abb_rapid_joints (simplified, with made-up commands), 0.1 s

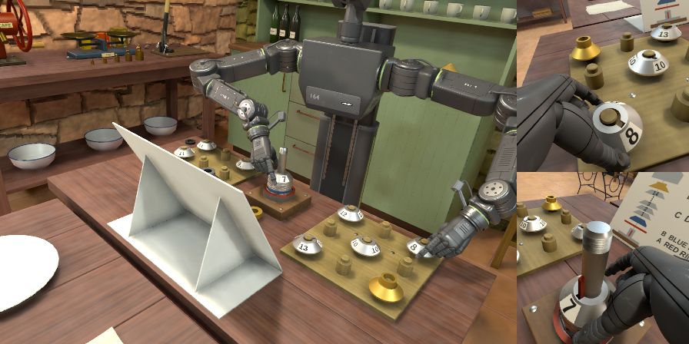R joints 73 44 -92 117 51 -40 76, 464 -3 852, -18 50 -85, 94 34 -1, 54, tips 13 -6 104, 13 85 105, 6 37 54, -9 35 48, -18 35 44. L joints 84 84 -116 87 150 -31 -36, 463 420 793, -5 -53 -85, -100 8 0, 44, tips 12 -1 105, 13 -79 106, 5 -37 59, -8 -34 53, -17 -33 48. Torso joints 649. Base. Camera 1342 441 1346, -78 -45 -45, -53 84 8
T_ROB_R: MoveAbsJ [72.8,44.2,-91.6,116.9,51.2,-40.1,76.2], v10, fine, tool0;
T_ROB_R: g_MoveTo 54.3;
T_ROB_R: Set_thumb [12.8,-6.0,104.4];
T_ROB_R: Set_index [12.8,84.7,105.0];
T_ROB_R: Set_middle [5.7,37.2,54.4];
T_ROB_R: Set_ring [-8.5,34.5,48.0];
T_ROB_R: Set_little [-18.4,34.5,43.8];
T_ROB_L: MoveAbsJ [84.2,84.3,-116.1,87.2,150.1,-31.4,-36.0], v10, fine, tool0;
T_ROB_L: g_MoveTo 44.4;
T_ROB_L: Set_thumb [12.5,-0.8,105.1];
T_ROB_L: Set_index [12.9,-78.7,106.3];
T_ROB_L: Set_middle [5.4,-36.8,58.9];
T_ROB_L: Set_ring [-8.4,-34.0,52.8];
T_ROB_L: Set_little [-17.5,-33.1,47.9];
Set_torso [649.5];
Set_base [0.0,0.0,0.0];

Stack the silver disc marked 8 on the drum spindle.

T_ROB_R: MoveAbsJ [76.1,48.2,-91.6,117.6,58.2,-39.1,71.0], v200, fine, tool0;
T_ROB_R: g_MoveTo 57.5;
T_ROB_R: Set_thumb [12.8,-9.0,103.4];
T_ROB_R: Set_index [12.9,86.9,104.7];
T_ROB_R: Set_middle [5.7,36.2,60.4];
T_ROB_R: Set_ring [-8.5,33.6,52.4];
T_ROB_R: Set_little [-17.4,32.5,46.8];
T_ROB_L: MoveAbsJ [86.2,85.6,-115.7,88.5,146.3,-32.6,-32.1], v80, fine, tool0;
T_ROB_L: g_MoveTo 29.5;
T_ROB_L: Set_thumb [13.5,-11.2,105.9];
T_ROB_L: Set_index [13.5,-68.9,107.4];
T_ROB_L: Set_middle [5.4,-36.8,56.6];
T_ROB_L: Set_ring [-8.4,-34.0,51.2];
T_ROB_L: Set_little [-17.0,-33.0,47.2];
